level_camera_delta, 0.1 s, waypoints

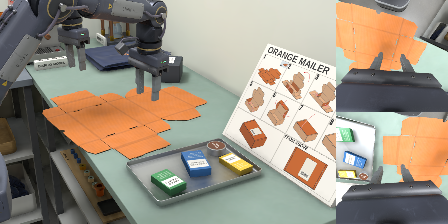R -57 457 1140, -5 100 5, -70 -7 71, 50. L -294 456 1379, 5 100 -4, -70 6 71, 50. Base. Camera 625, 0 41 91, 100 0 0

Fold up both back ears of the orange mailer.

R499499499500500500500 L499499499500500500500 B549561463
